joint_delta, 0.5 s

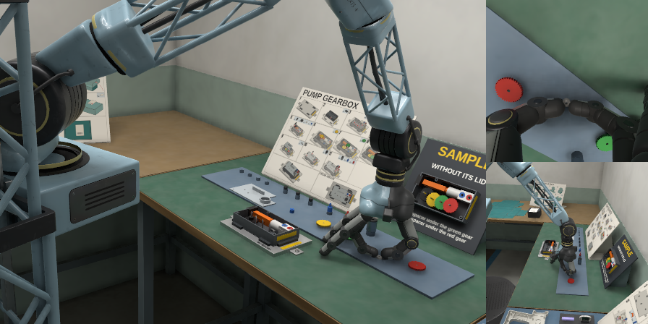R joints 56 55 27 98 -39 37 -116, 618 -411 10, 0 -1 -100, -32 95 -1, 4, tips 0 -15 158, 30 117 163, 0 12 160, -30 119 162. Torso joints 539. Camera -465 -759 579, 79 53 -32, 57 -82 5

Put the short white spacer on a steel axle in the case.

R503458513533513509508496t500503498i500489507m500496498r500486509
